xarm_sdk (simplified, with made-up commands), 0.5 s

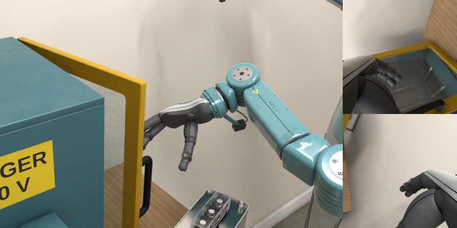R 536 -53 1394, 0 0 -100, 100 0 0, 96, tips 15 -12 123, 21 106 124, 4 106 125. L 554 318 1159, 26 77 -59, -95 32 0, 85, tips 15 3 125, 21 -97 126, 4 -96 125. Camera 469 1042 1645, 9 -88 -47, -99 -14 8
right.set_servo_cartesian([536.2, -53.4, 1394.5, -180.0, 0.0, 90.1])
right.set_gripper_position(850)
right.move_thumb(15.0, -12.0, 123.1)
right.move_index(21.2, 105.6, 124.3)
right.move_middle(4.0, 106.3, 125.3)
left.set_servo_cartesian([553.6, 318.0, 1159.2, 180.0, 54.1, -108.6])
left.set_gripper_position(751)
left.move_thumb(15.2, 3.4, 124.8)
left.move_index(21.1, -96.5, 125.5)
left.move_middle(4.2, -96.4, 125.3)

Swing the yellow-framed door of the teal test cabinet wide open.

right.set_servo_cartesian([536.1, -53.3, 1394.5, -180.0, 0.0, 90.1])
left.set_servo_cartesian([566.6, 358.1, 1146.9, 180.1, 55.2, -108.5])
left.set_gripper_position(401)
left.move_thumb(15.4, -15.6, 124.8)
left.move_index(21.0, -74.4, 125.5)
left.move_middle(4.2, -72.8, 125.3)
